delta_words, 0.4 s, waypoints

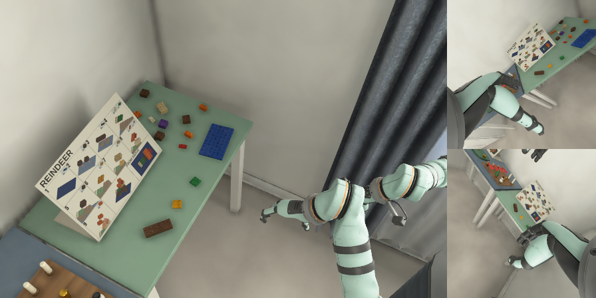R 332 993 509, 0 100 0, -96 0 30, 33, tips 13 19 104, 18 63 105, 3 65 105. L 147 892 429, 0 100 0, 96 0 -29, 81, tips 13 10 103, 18 -89 104, 3 -89 105. Base. Camera 1303, 0 81 58, 100 0 0

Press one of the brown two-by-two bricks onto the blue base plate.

R left 71 up 9 near 48 tipaway 0 open 11t500492500i500505500m500502500 L near 1 tipaway 0 B500500500
